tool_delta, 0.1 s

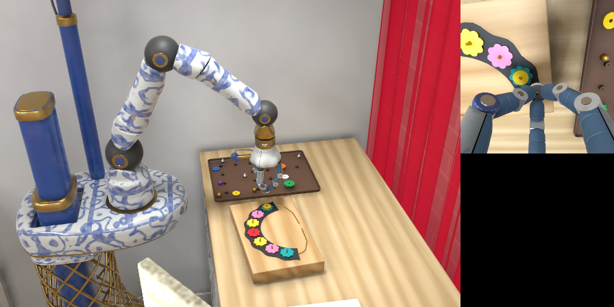R 76 918 1321, 1 100 1, 42 -2 91, 9, tips 0 -11 146, 12 7 147, -11 6 147. Base. Camera 1871, -2 52 86, 100 4 0

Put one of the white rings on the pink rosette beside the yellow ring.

R500460499501500500491t500507497i489494494m511494494 B500500500
